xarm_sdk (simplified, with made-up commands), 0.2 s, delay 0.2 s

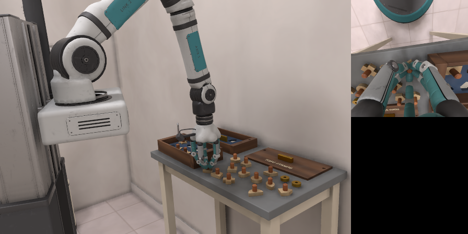R 432 156 33, 0 0 -100, 66 75 0, 10, tips 0 -13 147, 12 -4 147, 8 10 147, -8 10 147, -12 -4 147. Base. Camera 136 -840 463, 19 95 -24, 97 -21 -8
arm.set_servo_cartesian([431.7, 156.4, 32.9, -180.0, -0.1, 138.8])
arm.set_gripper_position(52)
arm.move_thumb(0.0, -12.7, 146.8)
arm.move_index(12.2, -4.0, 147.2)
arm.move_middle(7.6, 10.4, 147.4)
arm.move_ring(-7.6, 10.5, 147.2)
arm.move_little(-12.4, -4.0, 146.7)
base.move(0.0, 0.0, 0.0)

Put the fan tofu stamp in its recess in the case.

arm.set_servo_cartesian([436.4, 169.7, 82.6, -180.0, -0.1, 140.6])
arm.set_gripper_position(0)
arm.move_thumb(0.0, -3.5, 141.9)
arm.move_index(0.0, -0.1, 139.8)
arm.move_middle(-1.0, -1.2, 139.7)
arm.move_ring(0.2, -0.3, 139.7)
arm.move_little(-1.1, -0.1, 139.9)
base.move(-0.1, -0.1, 0.0)
